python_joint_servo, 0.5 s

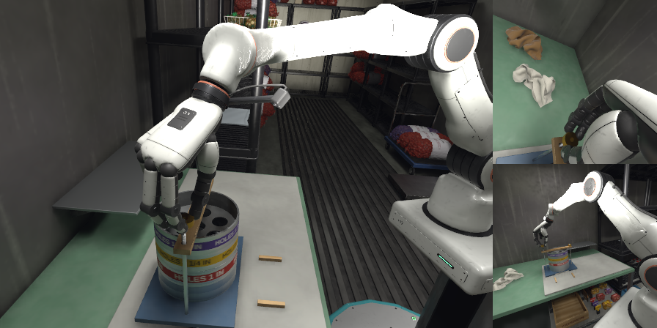R joints 0 36 64 11 62 -68, 803 98 266, 0 -1 -100, 78 63 0, 19, tips 21 45 177, 33 85 178, 8 84 178, -14 61 79, -31 59 72. Torso joints 556. Base. Camera 817 531 571, -23 -87 -43, -97 23 6
arm.servo_j([0.002, 0.623, 1.120, 0.195, 1.083, -1.181])
arm.gripper.move(0.019)
arm.move_thumb(0.021, 0.045, 0.177)
arm.move_index(0.033, 0.085, 0.178)
arm.move_middle(0.008, 0.084, 0.178)
arm.move_ring(-0.014, 0.061, 0.079)
arm.move_little(-0.031, 0.059, 0.072)
torso.move(0.556)
base.move(0.000, 0.000, 0.000)

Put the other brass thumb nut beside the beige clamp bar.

arm.servo_j([0.014, 0.662, 1.073, 0.223, 1.131, -1.260])
arm.gripper.move(0.004)
arm.move_thumb(0.022, 0.063, 0.172)
arm.move_index(0.032, 0.076, 0.175)
arm.move_middle(0.009, 0.076, 0.174)
arm.move_little(-0.030, 0.059, 0.073)
